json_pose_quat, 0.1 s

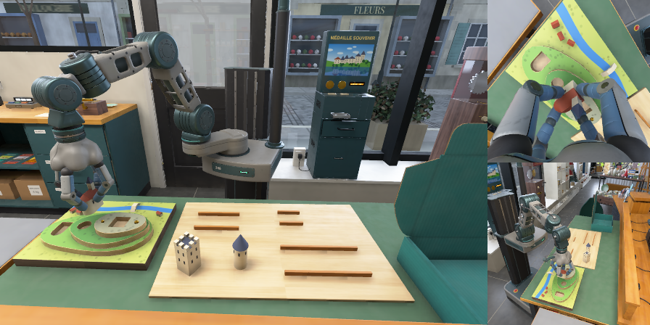R 598 -187 131, -1 0 -100, -32 95 1, 24, tips 0 -24 156, 32 0 157, 0 19 154, -32 0 158. Base. Camera 976 356 476, -86 -28 -42, -32 95 1
{"arm": {"position": [0.598, -0.187, 0.131], "rotation": [0.004, 0.161, -0.987, -0.003], "gripper": 0.024, "thumb": [0.000, -0.024, 0.156], "index": [0.032, 0.000, 0.157], "middle": [0.000, 0.019, 0.154], "ring": [-0.032, 0.000, 0.158]}, "base": [0.000, 0.000, 0.000]}

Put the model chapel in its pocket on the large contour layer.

{"arm": {"position": [0.625, -0.240, 0.122], "rotation": [0.000, 0.191, -0.982, 0.002], "gripper": 0.009, "thumb": [0.000, -0.003, 0.145], "index": [-0.008, -0.003, 0.134], "middle": [-0.001, -0.001, 0.143], "ring": [0.010, -0.003, 0.133]}}
